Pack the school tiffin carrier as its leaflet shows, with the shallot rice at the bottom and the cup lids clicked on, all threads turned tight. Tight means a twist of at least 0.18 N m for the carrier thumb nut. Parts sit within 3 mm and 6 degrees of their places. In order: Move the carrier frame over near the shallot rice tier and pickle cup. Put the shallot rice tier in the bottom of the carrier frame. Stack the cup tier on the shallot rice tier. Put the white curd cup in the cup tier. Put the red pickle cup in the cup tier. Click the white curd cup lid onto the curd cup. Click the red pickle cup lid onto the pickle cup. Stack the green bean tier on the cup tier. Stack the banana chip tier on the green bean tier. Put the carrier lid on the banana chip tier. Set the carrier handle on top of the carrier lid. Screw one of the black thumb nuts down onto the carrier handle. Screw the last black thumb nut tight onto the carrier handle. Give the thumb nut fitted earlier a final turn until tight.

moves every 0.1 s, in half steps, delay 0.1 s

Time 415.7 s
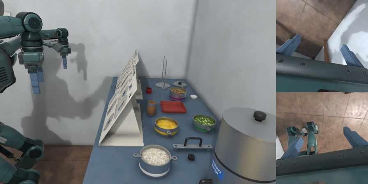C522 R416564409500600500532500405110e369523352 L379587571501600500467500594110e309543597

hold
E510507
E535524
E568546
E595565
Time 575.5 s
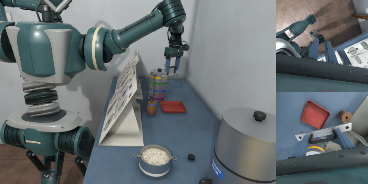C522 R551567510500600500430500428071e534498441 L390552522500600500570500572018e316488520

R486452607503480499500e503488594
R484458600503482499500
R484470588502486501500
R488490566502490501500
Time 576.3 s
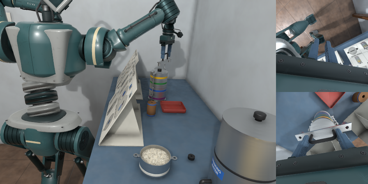C522 R547558539500600500444500417071e531494467 L390552522500600500570500572018e316489519

hold
hold
hold
R487500512
R473502522499502502500
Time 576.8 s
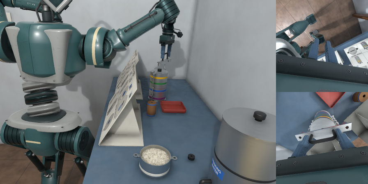C522 R546558540500600500444501417071e531493467 L391552522500600500570500572018e316489520

R470510526
R478520522501502503500
R488524511
R495522502
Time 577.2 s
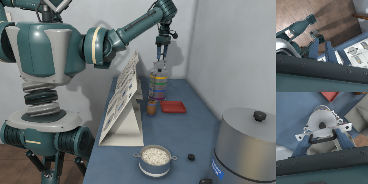C522 R542561545499600500443500418071e530493471 L390552522500600500570500572018e316489520

R500520500
R500518500
R500512500
hold
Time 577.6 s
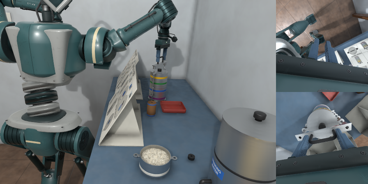C522 R541565545499600501443500418071e530494472 L390552522500600500570500572018e316489520

hold
hold
R501516498
R501532498
R500536500498500499500
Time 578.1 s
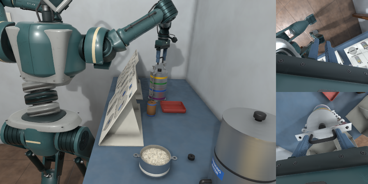C522 R541567545499600501443500418071e531495472 L390552522500600500570500572018e316489520

R500526500
R500514500
hold
hold
